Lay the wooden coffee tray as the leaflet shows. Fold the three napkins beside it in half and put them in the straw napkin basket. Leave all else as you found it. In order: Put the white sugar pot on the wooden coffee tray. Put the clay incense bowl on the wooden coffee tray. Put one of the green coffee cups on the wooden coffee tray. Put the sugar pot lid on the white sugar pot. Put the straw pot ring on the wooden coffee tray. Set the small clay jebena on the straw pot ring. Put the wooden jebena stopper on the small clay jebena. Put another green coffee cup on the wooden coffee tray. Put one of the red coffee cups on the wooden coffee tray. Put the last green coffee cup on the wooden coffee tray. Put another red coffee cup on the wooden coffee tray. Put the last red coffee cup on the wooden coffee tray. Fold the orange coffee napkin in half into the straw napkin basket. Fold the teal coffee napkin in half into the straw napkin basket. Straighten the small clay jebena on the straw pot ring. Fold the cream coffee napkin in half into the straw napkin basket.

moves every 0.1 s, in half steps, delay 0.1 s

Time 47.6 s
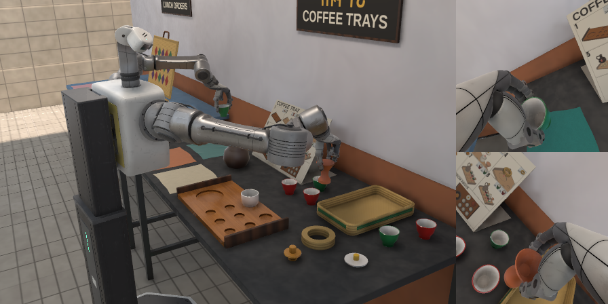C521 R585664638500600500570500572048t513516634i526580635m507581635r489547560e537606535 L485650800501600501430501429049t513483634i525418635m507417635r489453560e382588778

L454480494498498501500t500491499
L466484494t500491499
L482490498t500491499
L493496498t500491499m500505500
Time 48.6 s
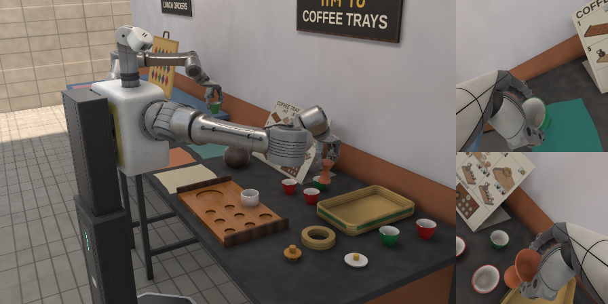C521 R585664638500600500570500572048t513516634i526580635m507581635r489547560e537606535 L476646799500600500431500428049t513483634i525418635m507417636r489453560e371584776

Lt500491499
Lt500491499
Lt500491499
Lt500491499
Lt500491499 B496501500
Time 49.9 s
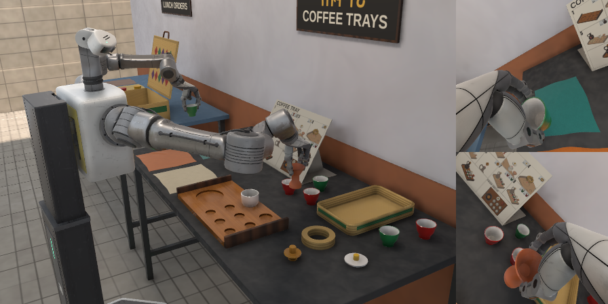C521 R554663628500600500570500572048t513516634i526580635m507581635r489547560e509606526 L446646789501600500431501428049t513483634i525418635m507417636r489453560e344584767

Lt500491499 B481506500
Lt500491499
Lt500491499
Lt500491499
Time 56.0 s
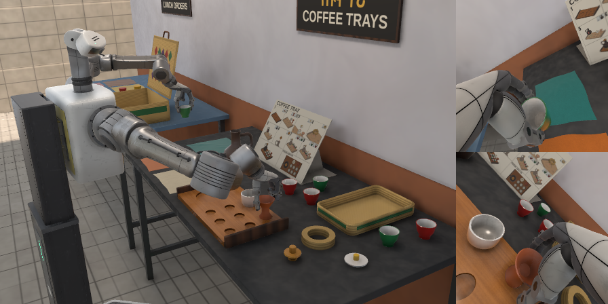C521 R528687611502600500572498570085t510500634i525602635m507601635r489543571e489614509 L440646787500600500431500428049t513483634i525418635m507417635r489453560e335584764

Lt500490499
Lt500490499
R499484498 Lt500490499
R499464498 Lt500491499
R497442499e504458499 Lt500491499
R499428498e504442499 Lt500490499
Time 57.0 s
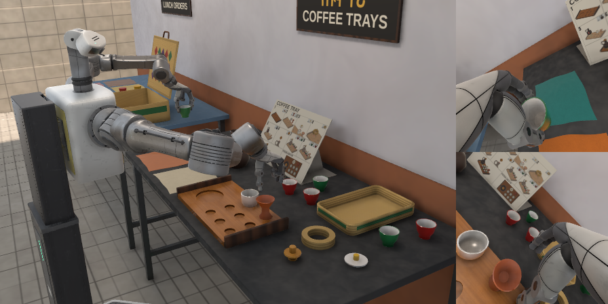C521 R532666608503600500574498568085t510500634i525602635m507602635r489543571e487598507 L440646787501600500431500428049t513483634i525418635m507417635r489453560e335584764

R567494429501516502500 Lt500490499m499505499
R569500428500516500500 Lt500491499
R569502428500516500500 Lt500490499
R567500429500516500500 Lt500490499
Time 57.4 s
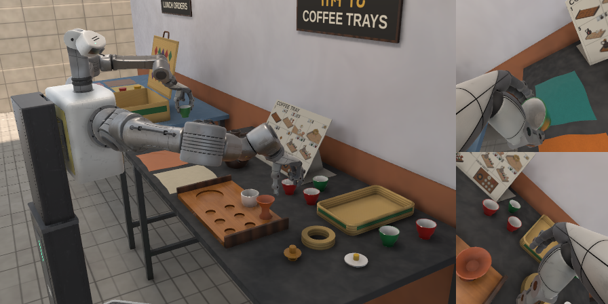C521 R546665593501600500581499559085t510500634i525602635m507602635r489543571e483591503 L440646787500600500431501428049t513483634i525418635m506417635r489453560e335584764

R565500430500516500500 Lt500490499
R567502429500518500500 Lt500491499
R567502429498518501500 Lt500491499
R566504432498516501500 Lt500490499
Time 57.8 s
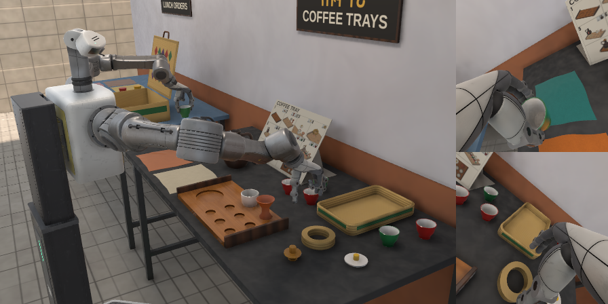C521 R560666579500600501587500548085t510500634i525602635m507602635r489543571e481589502 L440646787501600500431501428049t513483634i525418635m506417635r489453560e335584764

R566508432499516498500 Lt500490499
R564516432499516498500 Lt500490499
R561524431499514498500 Lt500491499
R560534433499514498500e517528513 Lt500491499
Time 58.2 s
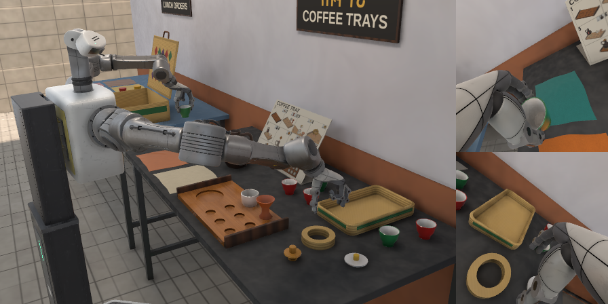C521 R575668564500600500592500538085t510500634i525602635m507602635r489543571e482591503 L440646787501600500431501428049t513483634i525418635m506417635r489453560e335584764

R557544437499514498500 Lt500491499
R552548440499514498500 Lt500490499
R544544447497512499500 Lt500490499
R536536456497510499500 Lt500491499
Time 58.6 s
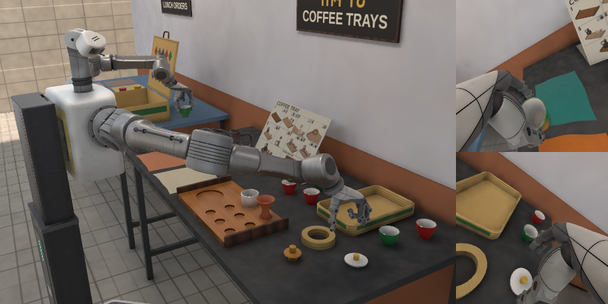C521 R587678551500600501596500529085t510500634i525602635m507602635r489543571e486597505 L440646787500600500431501428049t513483634i525418635m506417635r489453560e335584764

R526528470499506498500 Lt500491499
R518520479499504498500 Lt500491499
R509508489 Lt500490499
R501500496 Lt500490499m501505499
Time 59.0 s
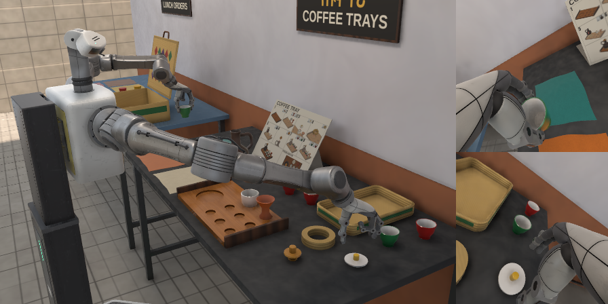C521 R592684545500600500597500525085t510500634i525602635m507602635r489543571e489603508 L440646786500600500431501428049t513483634i525418635m506417635r489453560e335584764

Lt499491499
Lt499491499
Lt499490499
Lt499490499
R497498503 Lt499490499
Lt499490499
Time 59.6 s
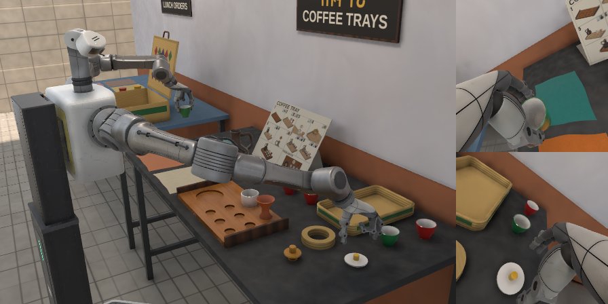C521 R592684544500600500597500525085t510500634i525602635m507602635r489543571e489603508 L440646787500600500431501428049t513483634i525418635m507417635r489453560e335584764

Lt500490499
Lt500490499
Lt500490499
Lt500491499i500504500
R498500501t501503500i500497500m500497500 Lt500491499
R498502501t501507500i500493500m500493500 Lt500490499
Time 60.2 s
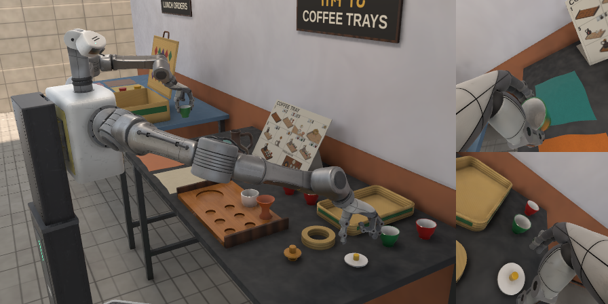C521 R592684545500600500597500525085t510500634i525602635m507602635r489543571e489604508 L440646787500600500431501428049t513483634i525418635m507417635r489453560e335584764

R496508501t502510500i500490500m500490500 Lt500490499
R496512499t502511500i500489500m500489500 Lt500490499
R497516499t502511500i500489500m500489500 Lt500491499
R497516499t502511500i500489500m500489500 Lt500491499
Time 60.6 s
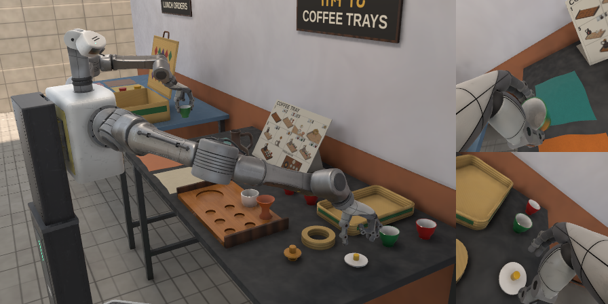C521 R592686545500600500597500525066t512510634i525592635m507592635r489543571e489605509 L440646787500600500431501428049t513483634i526418636m507417635r489453560e335584764

R498518501t500501500i500499500m500499500 Lt500491499
R498520501t500505500i500497500m500497500r500500498 Lt500490499
R496522499t500499500i500498500m500497500r499500500 Lt500490499
R496520499t501504500i500495500r500500501 Lt500491499
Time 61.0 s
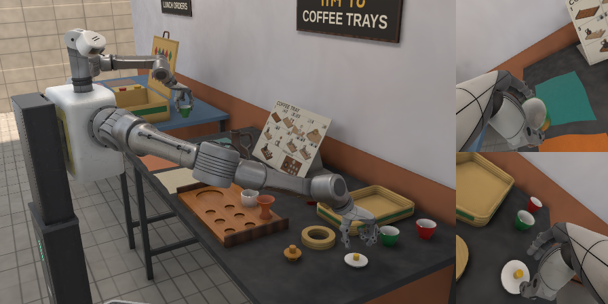C521 R592690545500600500597500525051t513517634i525584636m507585636r489543571e490607509 L440646787500600500431501428049t513483634i526418636m507417635r489453560e335584764

R497518499t500501500i500499500m500499500r500500501 Lt500491499
R498518501t500507499i500497499m500498499r500500499 Lt500491499
R498520501500502500500t500501500i500499500m500499500r500500499 Lt500490499
R498520501t500501500i500498500m500498500 Lt500490499
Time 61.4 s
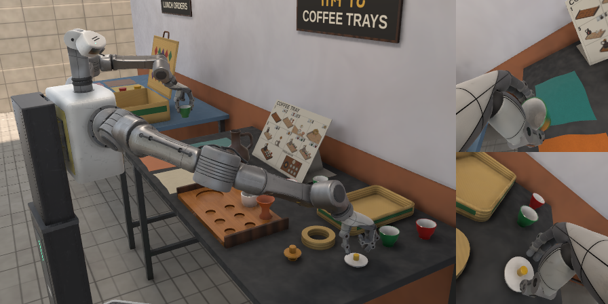C521 R592695545500600500597500525044t514521634i525580635m507581635r489543571e490610510 L440646787500600500431501428049t513483634i526418636m507417635r489453560e335584764

R498518501500500500500t500505500i500497500m500497500r500500498 Lt500490499
R496514501t500500501i500501500m500501500r500500501 Lt500491499m499505499
R496510499t500499500i500501500m500501500 Lt500491499
R497508499
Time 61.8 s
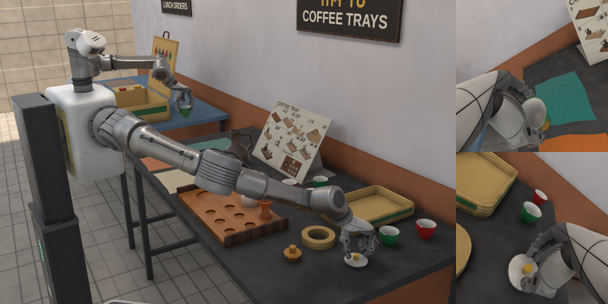C521 R592699545500600500597500524037t514525634i525578635m507578635r489543570e490613511 L440646787500600500431501428049t513483634i526418636m507417635r489453560e335584764

hold
hold
hold
Rt500503500i500497500m500497500
Rt501504500i500496500m500495500
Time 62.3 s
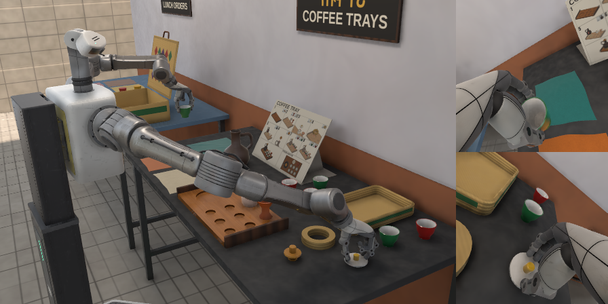C521 R592700545500600500597500524041t514522634i525579635m507579635r489543571e491614511 L440646787500600500431501428049t513483634i526418636m506417635r489453560e335584764

Rt501504500i500496500
Rt501504500i500496500m500495500
Ri500496500m500495500
Rt500503500i500496500m500495500
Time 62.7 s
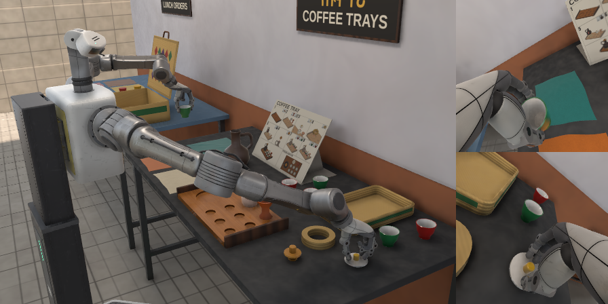C521 R592700545500600500597500524031t515527634i525574635m507573635r489543571e491614511 L440646787500600500431501428049t513483634i526418636m506417635r489453560e335584764

Rt500503500i500496500m500495500
Rt500503500i500496500m500495500
Rt501503500i500495500m500495500
Rt501503500i500495500m500495500
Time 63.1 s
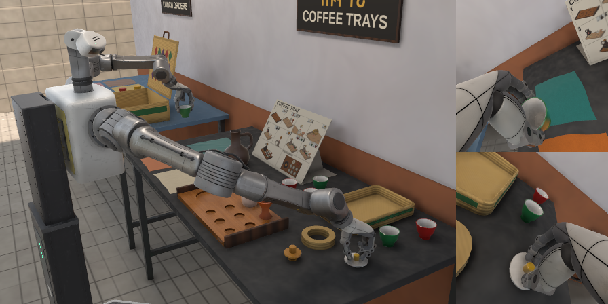C521 R592700545500600500597500524022t515530634i525569635m507567635r489543571e491614511 L440646787500600500431501428049t513483634i526418636m506417635r489453560e335584764

Rt501504500i500495500m500495500
Ri500495500m500495500
Rt501503500i500495500m500495500
Rt500499500i500495500m500499500
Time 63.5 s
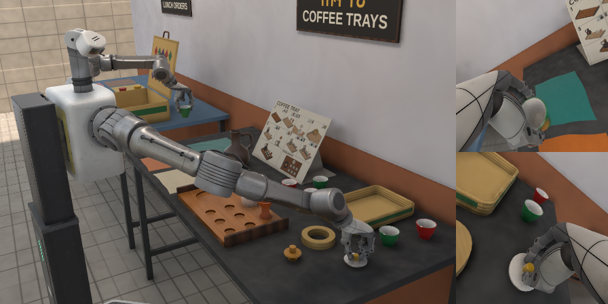C521 R592700545500600500597500524013t516533634i525563635m507562636r489543571e491614511 L440646787500600500431501428049t513483634i526418636m506417635r489453560e335584764

Ri500495500
Rt500503500i500499500m500497499
Rt501508498i499498498m499495498r500500497
Rt501506499i499500499m500497499
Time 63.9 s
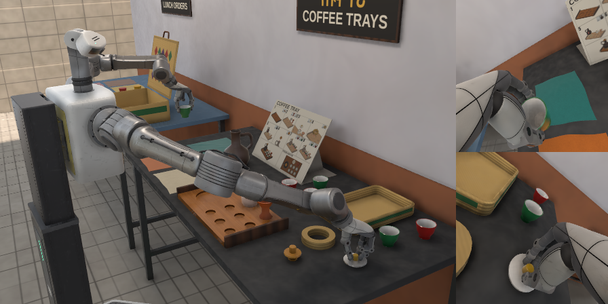C521 R592700545500600500597500524012t516532634i526560636m507560636r489543571e491614511 L440646787500600500431501428049t513483634i526418636m506417635r489453560e335584764

Rt501507499i499498499m500496499r500500497
Rr500500497
Ri500496499
Rr500501497
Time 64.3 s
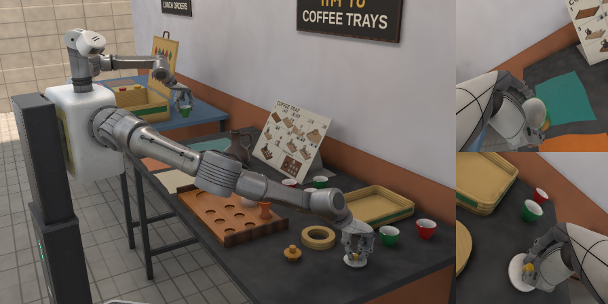C521 R592700545500600500597500524011t516534635i525561635m507560636r489543567e491614511 L440646787500600500431501428049t513483634i526418636m506417635r489453560e335584764

Rm499496498
Rt501507498i499497499r500501498
Rt501507498
R496490501t501507498m500496498
R496474501t501507498
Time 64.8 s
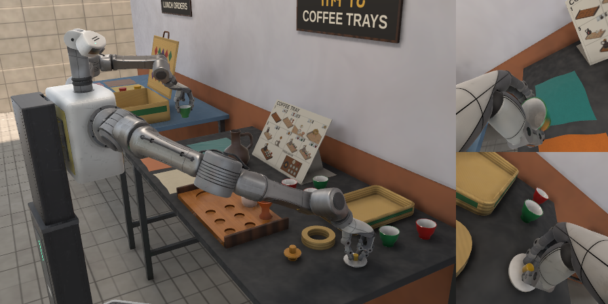C521 R592700545500600500597500524010t516534634i526560635m507560636r489545564e491614511 L440646787500600500431501428049t513483634i526418636m506417635r489453560e335584764

R496452501
R495434504
R492418507e497450491
R491406510e492440490
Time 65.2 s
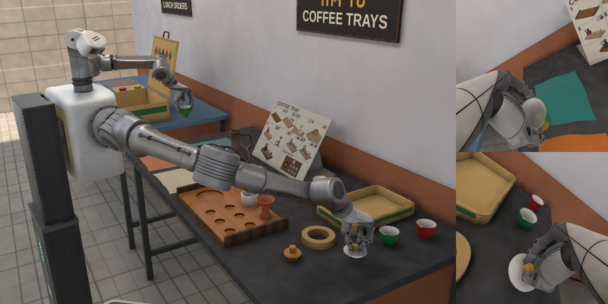C521 R591690546500600500597500524010t516534634i526560635m507560636r489545564e490609509 L440646786500600500431501428049t513483634i526418636m506417635r489453560e335584764

R483406518500498500500
R470412531500496500500
R458430546501492502500t500507498
R448450560501488502500t501508498r500501499
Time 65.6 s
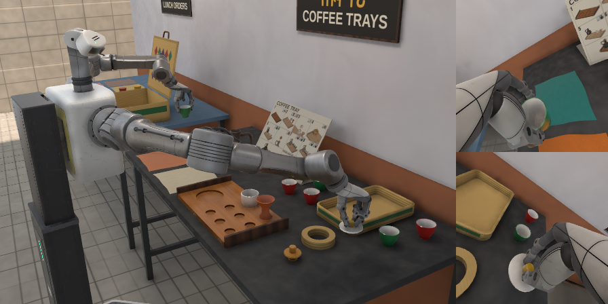C521 R587672551500600500597500526010t516534634i526560635m507560636r489545564e487596506 L440646787500600500431500428049t513483634i526418636m506417635r489453560e335584764

R439472571500488500500t501508498m500495498 Lt500491499i499505499m501505499
R434488575500486500500t500508498r500501498 Lt500491499
R434496575501486502500t500508498 Lt500490499
R434498575501486502500
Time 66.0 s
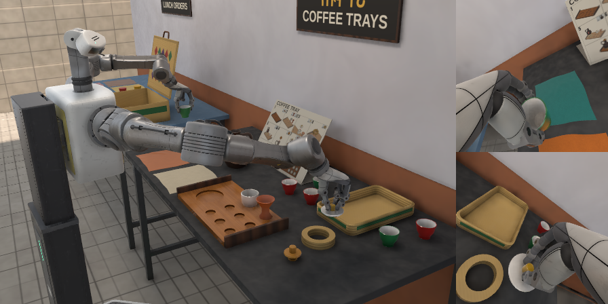C521 R575667565500600499594500535010t516534634i526560635m507560636r489546563e484591504 L440646787500600500431500428049t513483634i526419636m507417635r489453560e335584764

R434500575503486501500
R434500575503486501500
R434500575500486500500
R434498575500486500500
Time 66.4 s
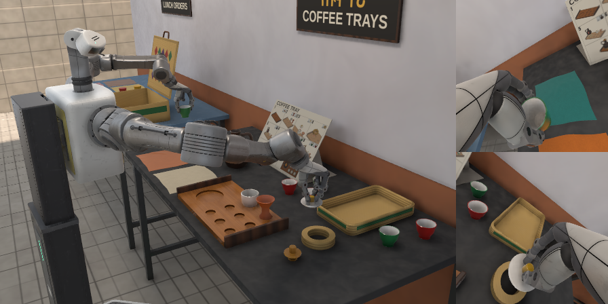C521 R562667581500600500590500544010t516534634i526560635m508560636r489546562e483591503 L440646787500600500431500428049t513483634i526419636m507417635r489453560e335584764

R434500575501486502500
R434500575501486502500e518520515
R434498575502486499500e522520522
R434498575502486499500
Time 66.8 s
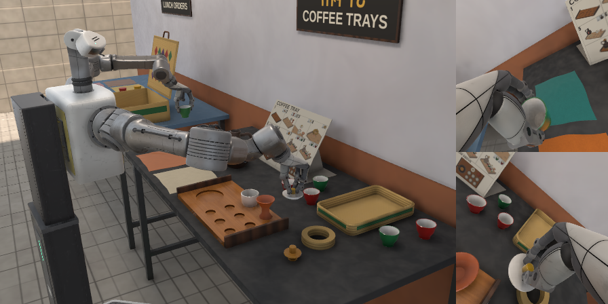C521 R548667597500600499585500553010t516534634i526560635m508560636r489546562e486595506 L440646787500600500431500428049t513483634i526419636m507417635r489453560e335584764

R434498573501486502500
R434502573501488502500
R436498574500486500500
R436498574500486500500
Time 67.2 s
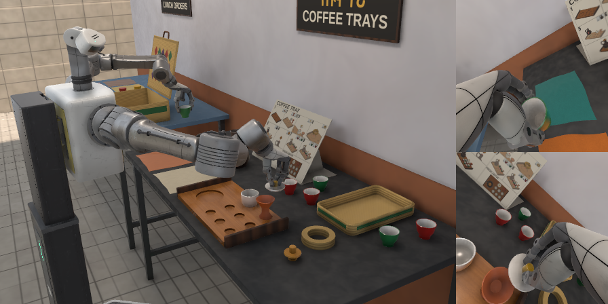C521 R535667613500600500580500560010t516534634i526560635m508560636r489546562e491601511 L440646787500600500431500428049t513483634i526419636m507417635r489453560e335583764

R436498572501486502500
R436500572501486502500
R437510570500488500500e534542558
R442526566502488499500e529552560
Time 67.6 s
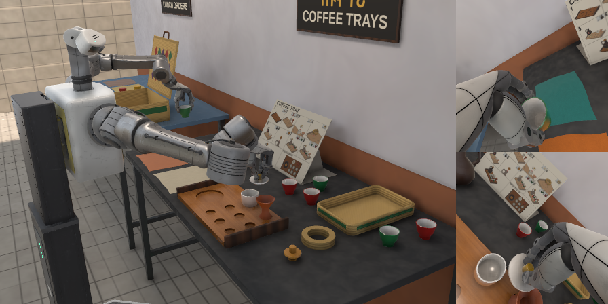C521 R521667629500600500573500568010t516534634i526560635m508560636r489546562e497610520 L440646787500600500431501428049t513483634i526419636m507417635r489453560e335583764

R455542549503490501500
R477552525
R491556505
R497544497500500500500
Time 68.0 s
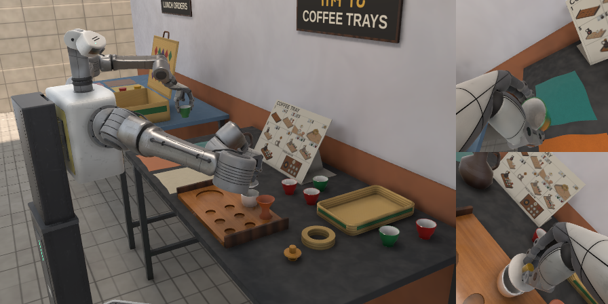C521 R514677638500600500569500572010t516534634i526560635m508560636r489546562e501621529 L440646787501600500431500428049t513483634i526419636m507417635r489453560e335584764

R499528496
hold
hold
R499498498
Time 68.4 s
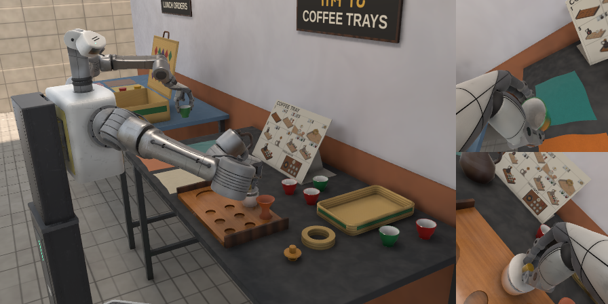C521 R514682638500600500569500572010t516534634i526560635m508560636r489546562e500626529 L440646787500600500431500428049t513483634i526419636m507417635r489453560e335584764

hold
hold
hold
R501498496
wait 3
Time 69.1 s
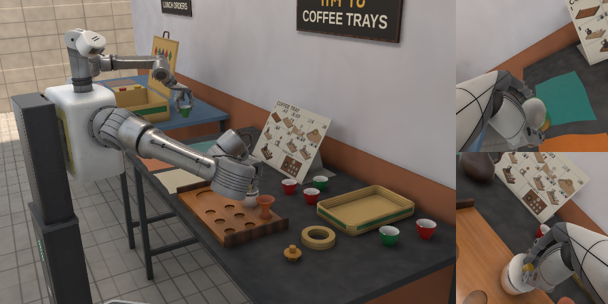C521 R514682637500600500569500572010t516534634i526560635m508560636r489546562e500625529 L440646787501600500431500428049t513483634i526419636m507417635r489453560e335584764

R499500498499500498500
R500502500497500497500
R500504500
R499506498
R499510498t501508498m499494497
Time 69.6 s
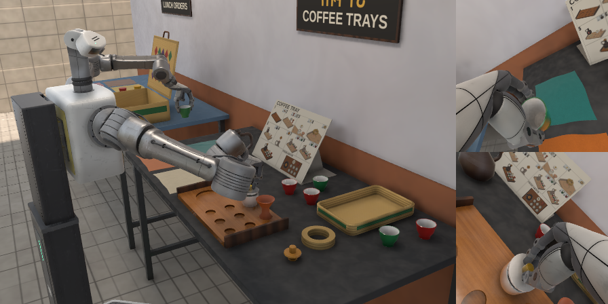C521 R514683637501600499569500572010t516534634i526560635m508560636r489546562e500626530 L440646787500600500431500428049t513483634i526419636m507417635r489453560e335584764

R499510498
R499508498
R497508499
R497506499
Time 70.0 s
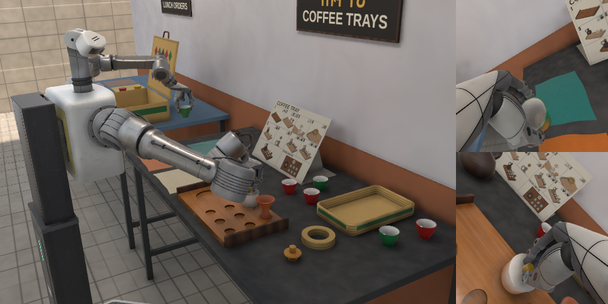C521 R515685637501600499569500572010t516534634i526560635m507559636r489546562e499627530 L440646787501600500431500428049t513483634i526419636m507417635r489453560e335584764

hold
R499498498
hold
hold
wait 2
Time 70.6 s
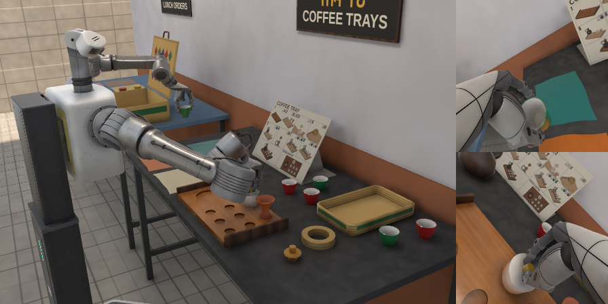C521 R514685637501600499569500572010t516534634i526560635m507559636r489546562e499628530 L440646787500600500431500428049t513483634i526419636m507417635r489453560e335584764

hold
Rt500505499i500499500m500497499
Rt500501500i500499500m500499500
Rt500499500i500501500m500501500
hold
Rt500499500i500501500m500501500
Rt500499500i500502500m500501500
Rt499496500i500504500m500505500
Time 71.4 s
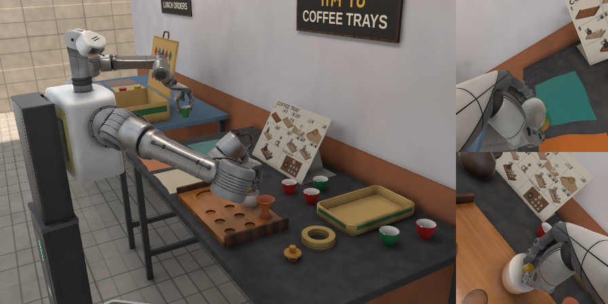C521 R514685637501600499569500572013t515532634i526561636m507561636r489546562e499628530 L440646787501600500431500428049t513483634i526419636m507417635r489453560e335584764

Rt499493500i500510500m500511500r500499504
Rt499491500i500513500m500514500r500499506
Rt499494500i500510500r500498507
Rt500498500r500499505
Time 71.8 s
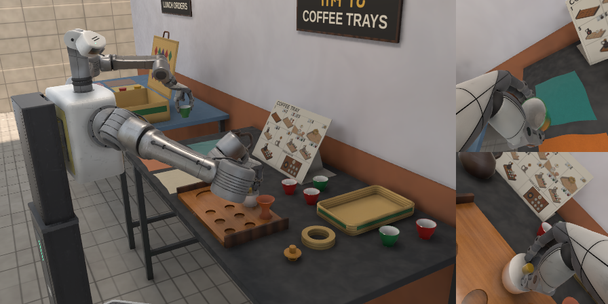C521 R514685637501600499569500572029t514525634i526570636m507571636r489545565e499628530 L440646787501600500431500428049t513483634i526419636m507417635r489453560e335584764

Rt500501500r500499503
Rt500502500r500500502
Rt500502500
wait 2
R499484496t500499500i500502500m500502500
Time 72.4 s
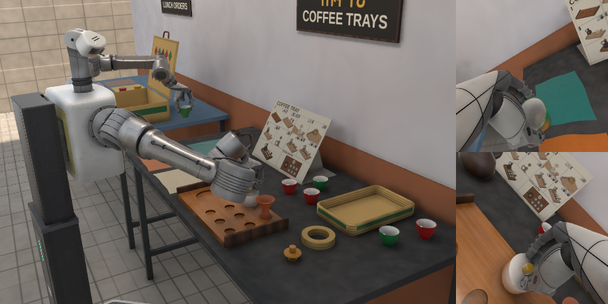C521 R514685637501600499569500572035t514525634i526575636m507576636r489544571e499628530 L440646787501600500431500428049t513483634i526419636m507417635r489453560e335584764

R499466496t499495500i500506500m500505500
R499446498t499492500i500509500m500509500 Lt503490499i499504499
R501432496t498489500i500511500m500510500 Lt503490499
R515430480500494500500t498489500i500511500m500511500 Lt503490499m499505499
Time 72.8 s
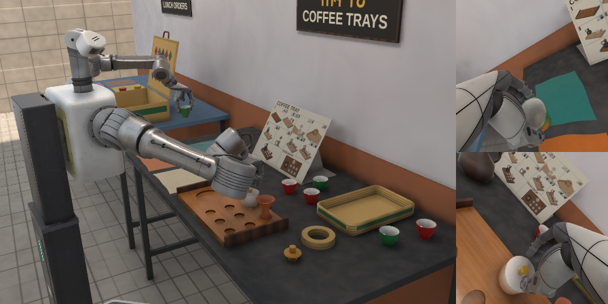C521 R514679637501600499569500572044t514521635i526581636m507581636r489544571e500624530 L440646787500600500431500428049t513483634i526419635m507417635r489453560e335584764

R530438465500490500500t498489499i500511500m500511499 Lt503490499i499504500
R547460446500484500500t498489499i500511500m500511499 Lt503490499
R558486434500482500500t498489500i500511500m500511500 Lt503490499
R561500429501480502500t498489500i500511500m500511500 Lt503491499
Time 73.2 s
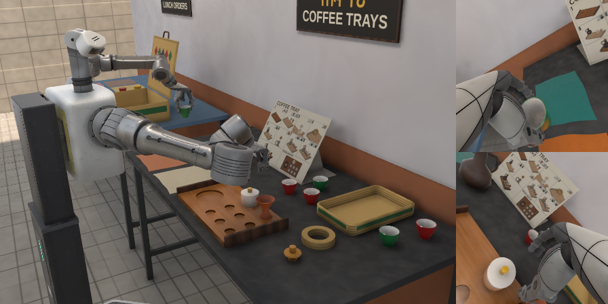C521 R520667631501600499564500577071t512508634i526595636m507595635r489544571e499611522 L440646787501600500431500428049t513483634i525418636m506417635r489453560e335584764

R562500428501480502500t498489500i500510500m500511500 Lt503491499
R561500431500480500500t498490499i500510499m500511500
R561502431500480500500
R561502429500482500500
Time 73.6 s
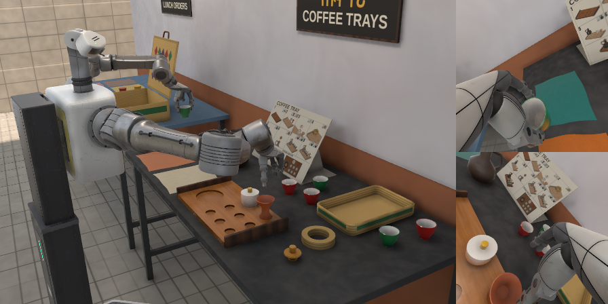C521 R534667616501600499552500585100t509493634i526609635m507609636r489544571e492600512 L440646787501600500431501428049t513483634i525418636m506417635r489453560e335584764

R561502429500482500500
R561502429500480500500
R561502431500480500500
R559508432500480500500
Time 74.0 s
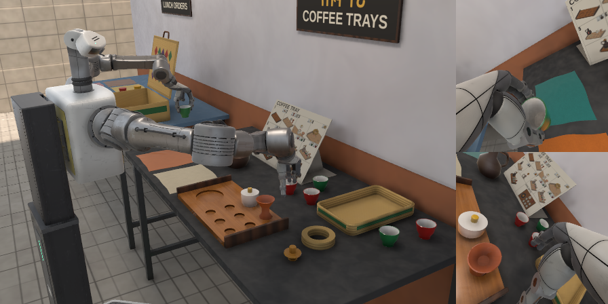C521 R547668602500600500540500592104t509490633i526612635m507613636r489544571e489593509 L440646787501600500431501428049t513483634i525418636m506417635r489453560e335584764

R556518433500480500500
R550532435498482501500e513524513
R544540437498486501500e516528516
R535542446500488500500
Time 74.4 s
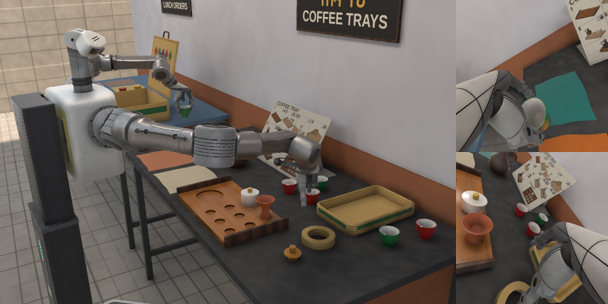C521 R559672588500600500527500596104t509490633i526612635m507613636r489544571e490595510 L440646787501600500431501428049t513483634i525418636m506417635r489453560e335584764

R526540458499490498500
R519532468497494499500
R512522479498496501500
R505510490
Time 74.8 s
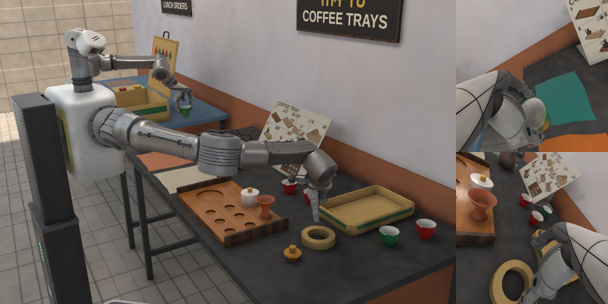C521 R566681578500600500520500598104t509490633i526612635m507613636r489544571e492601512 L440646787500600500431501428049t513483634i525418636m506417635r489453560e335584764

hold
R497498499499500498500
R497496499
hold
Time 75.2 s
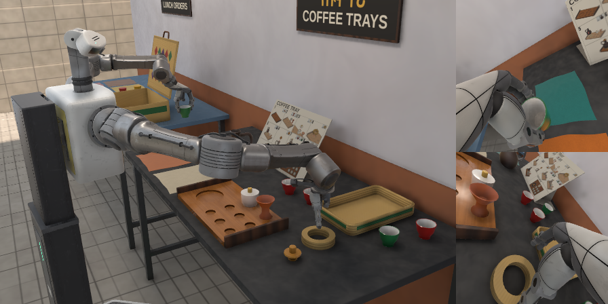C521 R567683577500600500519500598104t509490633i526612635m507613636r489544571e492603512 L440646787500600500431500428049t513483634i525418636m506417635r489453560e335584764

Rt499496499i500506498m500502499r500500501
Rt498487494i500516492m500511494r499501514
Rt497477488i499523486m499518488r498526542
Rt498476484i499522481m499524481r497575545
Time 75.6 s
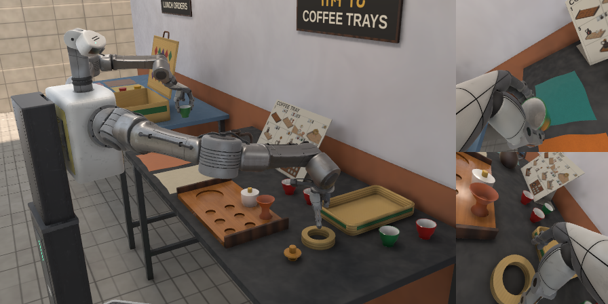C521 R567683577500600500519500598104t508485631i526619632m507616634r489543575e492602512 L440646787500600500431501428049t513483634i525418636m506417635r489453560e335584764

Rt498483487i499516485m499516486r499590523
Ri500509489m500511489r502568498
Rm500506494
Rr502514492
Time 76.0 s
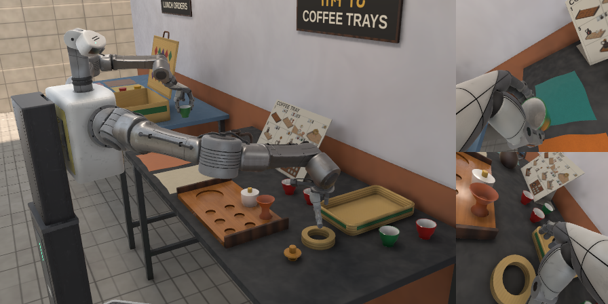C521 R567683577500600500519500598104t506461616i525641614m506639616r487630616e492602512 L440646787500600500431501428049t513483634i525418636m506417635r489453560e335584764

Ri500496503m500498502r500503500
R498504501t500503502i500492507m500493507r500497504
R498510501t501507505i500489510m500490510r500491509
R497518499t501509509i500489510m500489510r500489509
